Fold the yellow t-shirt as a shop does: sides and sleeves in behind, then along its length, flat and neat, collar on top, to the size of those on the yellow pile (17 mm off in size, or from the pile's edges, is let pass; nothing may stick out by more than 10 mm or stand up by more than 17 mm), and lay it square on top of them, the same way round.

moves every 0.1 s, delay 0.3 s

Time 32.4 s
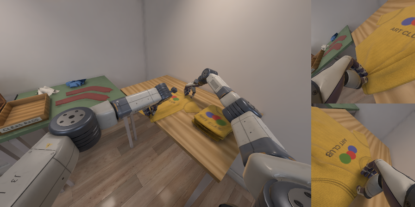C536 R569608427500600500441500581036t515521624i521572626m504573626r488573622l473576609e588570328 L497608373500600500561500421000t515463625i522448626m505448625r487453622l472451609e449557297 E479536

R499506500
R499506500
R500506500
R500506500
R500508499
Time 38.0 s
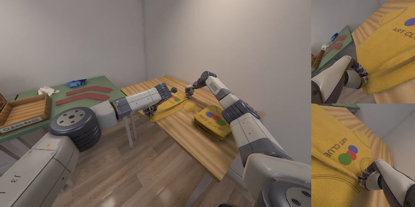C536 R569612427500600500441500581000t515539625i522551626m506552626r488547622l472549609e588572328 L497608373500600500561500421000t515463625i522448626m505448625r487453622l472451609e450557298 E479536

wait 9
R501502501 L501500501
R502500501 L501499502
R502497501 L501498502500500501500
R503492501501499500500 L502496501
R503488501 L502494500501500501500
R503486501501500501500 L502492500
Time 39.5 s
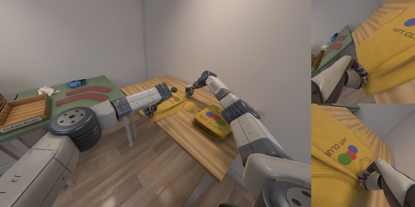C536 R569612427500600500441500581000t515539625i522551626m506553626r488547622l472549609e588571328 L497607373500600500561500421000t515463625i522448626m505448625r487453622l472451609e450557297 E479536

R503485501501500501500 L502491500501500501500
R504484500502500501500 L503489500502500501500
R505483499502500501500 L504487499
R506482499502500501500 L504485498503501500500
R506482498502500501500 L504484498503502500500
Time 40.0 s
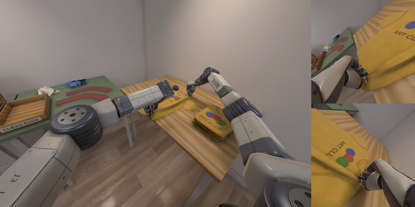C536 R571605427499600502441498581000t515539625i522551626m506553626r488547622l472549609e588569328 L498603373498600502561502421000t515463625i522448626m505448625r487453622l472451609e451555297 E479536

R505482498503500501500 L503483498503502500500
R505483498503500502500 L503483498503501500500
R505485497503500502500 L503484498503501500500
R504487497 L503486498503501500500
R504490498501500500500 L502489498503501500500
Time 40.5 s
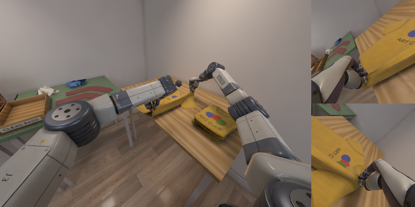C536 R573596427497600507441493580000t515539625i522551626m506553626r488547622l472549609e592567327 L501595372498600507560507420000t515463625i522448626m505448626r487453622l472451609e451551297 E479536

R502494499501500500500 L501494499
hold
hold
hold
hold
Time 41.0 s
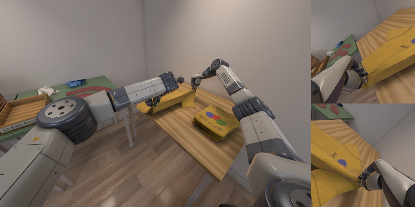C536 R575590426496599509441490580000t515539625i522551626m506553626r488547622l472549609e595566325 L502590372498599512559510420000t515463625i522448626m505448626r487453622l472451609e449548297 E479536

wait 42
R501497500 L500497499
R501493499501500501500 L501493499501501500500e500493500
R501490499 L501490498
R502489498 L502489498501501501500
R502487498501500500500 L502488498501501500500
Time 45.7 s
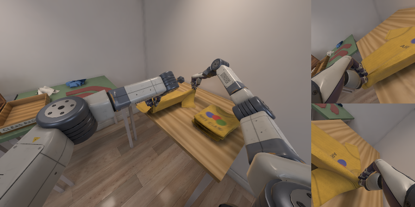C536 R575590426496599509441490580000t515539625i522551626m506553626r488547622l472549609e595566325 L502589372498599512558510420000t515463625i522448626m505448626r487453622l472451609e449548297 E479536

R503486498502500501500 L502487498502501500500
R503485497502501501500 L502485497502501500500
R503484497502501501500 L503484497502501500500
R503482497502500501500 L503483497502501500500
R504482497502500501500 L502482498502501500500
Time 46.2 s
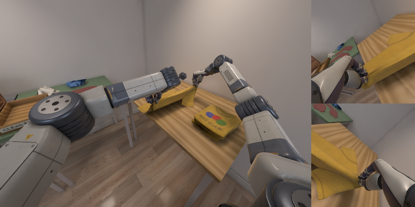C536 R576584425494599512441487580000t515539625i522551626m506553626r488547622l472549609e597564324 L503583371498599514557513419000t515463625i522448626m505448626r487453622l472451609e449545296 E479536

R504481497502500501500 L502481497502501501500e500487497
R504480497502500501500 L503480497503501501500e500481495
R503479497502500501500 L504479496503502500500e500479495
R504478496502500502500 L503479497502502500500e500482495
R504478496502500502500 L503478497502501500500
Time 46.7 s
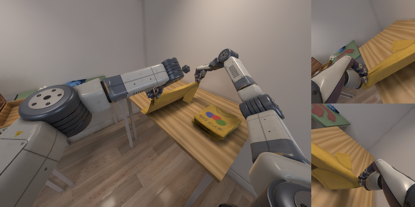C536 R578574423493598516442483580000t515539625i522551626m506553626r488547622l472549609e599562323 L504573369498598518555516418000t515463625i522448626m505448626r487453622l472451609e449540295 E479536

R504478497502501501500 L504478496503501500500
R504478497502501501500 L504478496503502500500
R503477496502500501500e503489498 L503478497503502500500e501483494
R504477496502500501500 L503478497503501500500e502478491
R505477496503500501500 L504477496503501500500e503480492
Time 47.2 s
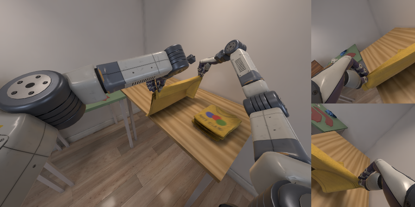C536 R580562422490598519443479580000t515539625i522551626m506553626r488547622l472549609e600558323 L506562368498597523553521418000t515463625i522448626m505448626r487453622l472451609e449531293 E479536

R504478496503500501500 L504477496502502500500
R504478497502500501500 L503478497502502500500
R503478497502500502500 L503479497503502501500
R503479497502501502500 L503478496503501501500
R504479496502501501500 L504479496503501500500
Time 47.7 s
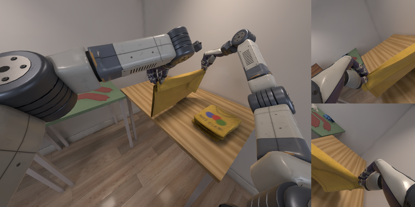C536 R582550420488596524444474579000t515539625i522551626m506553626r488547622l472549609e601553322 L508550366499596528550525417000t515463625i522448626m505448626r487453622l472451609e450522290 E479536

R504479496502500501500 L504480497503501500500
R503480497502500501500 L503481497502502500500
R503481498502500501500 L502482497502502500500
R503483497502500501500 L502482497502501500500
R503483497502500501500 L503483497502501500500
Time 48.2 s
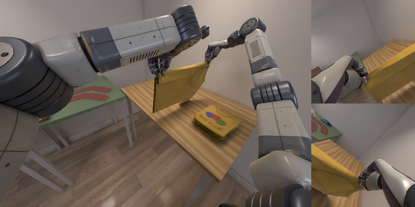C536 R584539418486595527445470578000t514539625i522551626m506553626r488547622l472549609e600548322 L510539365499594533548529418000t515463625i522448626m505448626r487453622l472451609e451518287 E479536

R503485497 L503485497502501500500
R503486498501500501500 L502486498502501500500
R502487498502500501500 L501487498502501500500
R502489498 L502489498502501500500
R502490499501501500500 L502490499
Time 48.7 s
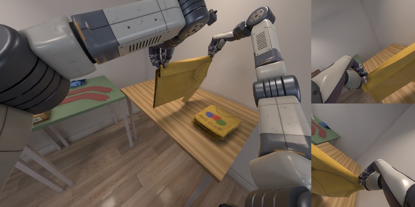C536 R585530417484594530446466577000t514539625i522551626m506553626r488547622l472549609e598543322 L511530363500593536547532417000t515463625i522447626m505448626r487453622l472451609e452514285 E479536

R501492499 L501492499
R501495499501500500500 L500496499501500500500
L500499500
hold
R500501501
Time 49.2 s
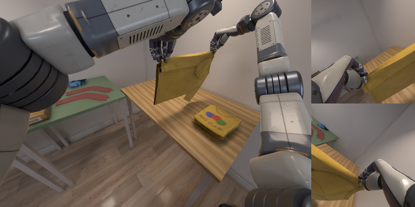C536 R586525416484593532447464577000t514539625i522551626m506553626r488547622l472549609e597540322 L512525363500592538546534418000t515463625i522447626m505448626r487453622l472451609e453512284 E479536

hold
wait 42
R502500498 L501500499
R503500496 L502500498499501500500e500496497
R504500495499500500500 L503500497
R504499495 L503500497
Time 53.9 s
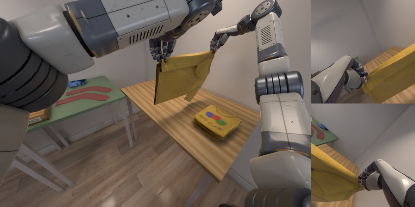C536 R586525416484593533446464576000t514539625i522551626m506553626r488547622l472549609e597540322 L512525363500592539546534418000t515463625i522447626m505447626r487453622l472451609e453512284 E479536

R504499495 L503502497500501499500
R504500495 L503502497e498496497
R505501495 L502502497499501499500e499493496
R505501495499500500500 L502502497e500494496
R504501495 L503504498e499496496
